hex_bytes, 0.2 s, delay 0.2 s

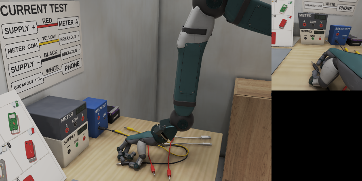R -32 512 716, -41 80 -44, -73 0 69, 12, tips 18 28 106, 17 66 108, 6 44 74. Base. Camera 1330, 0 33 94, 100 0 0

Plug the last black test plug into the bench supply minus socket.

800800800800800800F418018248018097D9802800800800800800800
